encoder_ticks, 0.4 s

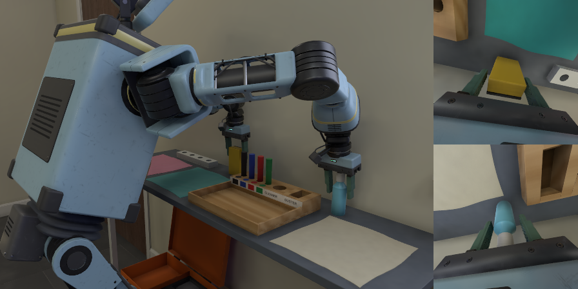R joints -45 122 41 92 -84 51 -150, 535 -428 69, 18 0 -98, 0 100 0, 57. L joints 103 14 -90 78 -104 84 -114, 557 38 83, 9 0 -100, -1 100 0, 76. Torso joints 437. Base. Camera -398 -989 452, 62 75 -23, 77 -64 0
1534,3441,2517,3100,1089,2627,342,57,3224,2204,1029,2937,866,3004,748,76,437,0,0,2048

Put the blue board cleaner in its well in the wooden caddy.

1534,3441,2517,3100,1089,2627,342,49,3224,2204,1029,2937,866,3004,748,68,437,0,0,2048
